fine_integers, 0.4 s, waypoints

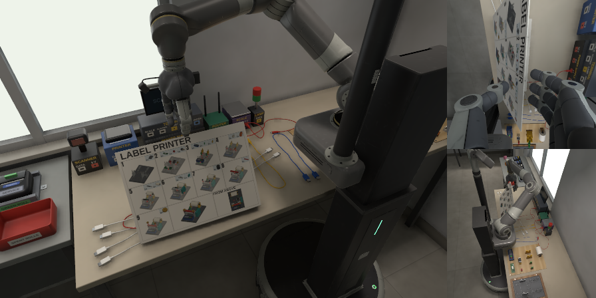R 223 532 330, 0 0 -100, 100 -7 0, 41, tips 0 -37 176, 30 26 178, 0 27 179, -30 27 178. Base. Camera -501 703 816, 72 -30 -63, -40 -91 -2
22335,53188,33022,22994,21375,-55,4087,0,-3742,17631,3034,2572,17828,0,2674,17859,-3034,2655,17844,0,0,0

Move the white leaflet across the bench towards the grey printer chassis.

22343,53218,32300,23080,21261,-32,3142,0,-2948,17618,3034,2525,17713,0,2542,17744,-3034,2443,17828,10,0,-2
